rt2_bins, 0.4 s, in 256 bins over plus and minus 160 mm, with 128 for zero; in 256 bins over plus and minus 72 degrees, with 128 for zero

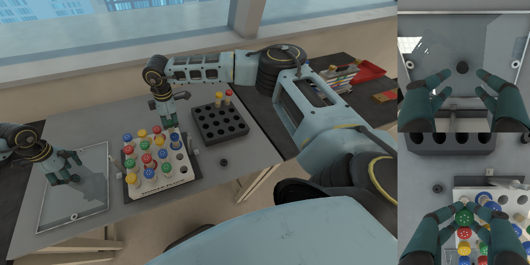R 522 -112 137, 0 0 -100, -99 13 0, 3, tips 19 -8 130, 19 12 130, -19 15 130, -19 -13 131. L 524 270 68, 0 0 -100, 99 -15 0, 43, tips 19 29 131, 19 -30 131, -19 -30 131, -19 30 131. Base. Camera 121 -33 610, 53 -27 -81, -45 -89 0

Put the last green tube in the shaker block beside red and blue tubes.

0 129 128 122 128 128 128 255 128 130 127 128 124 126 128 124 126 128 131 126 128 128 128 128 128 128 156 128 128 128 128 128 128 128 128 128 128 128 128 128 128 128
